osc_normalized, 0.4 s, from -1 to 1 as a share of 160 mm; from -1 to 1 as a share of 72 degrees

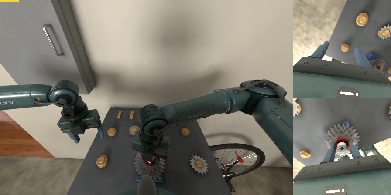R 294 -13 76, 0 0 -100, -29 -96 0, 43. L 356 226 117, 0 -1 -100, 22 -97 0, 83. Base. Head 0 35. Camera 117 0 481, 81 0 -58, 0 -100 0

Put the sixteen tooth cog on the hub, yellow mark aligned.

[-0.001, 0.000, 0.044, -0.001, 0.000, 0.017, -0.45, 0.299, -0.255, 0.032, 0.000, 0.000, 0.000, -0.03, 0.000, 0.000, 0.000, 0.000, 0.000]
